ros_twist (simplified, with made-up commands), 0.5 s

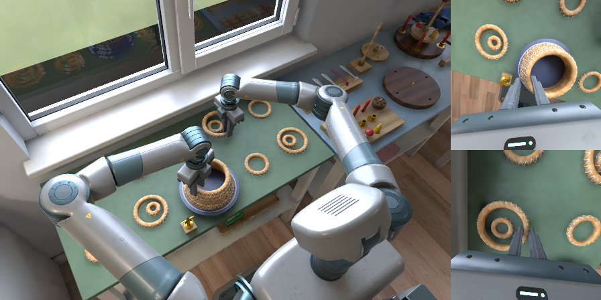R 690 -191 39, 0 0 -100, -100 -8 0, 17. L 486 64 136, -1 2 -100, 42 -91 -2, 30. Base. Camera 31 286 1131, 45 -32 -83, -53 -85 4

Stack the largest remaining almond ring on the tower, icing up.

right_twist: {linear: {x: -0.130, y: 0.103, z: 0.144}, angular: {x: 0.00, y: 0.00, z: 0.00}}
right_gripper: {position: 0.014}
left_twist: {linear: {x: 0.037, y: 0.189, z: -0.043}, angular: {x: -0.02, y: -0.01, z: 0.00}}
left_gripper: {position: 0.030}
cmd_vel: {linear: {x: 0.000, y: 0.000}, angular: {z: 0.000}}
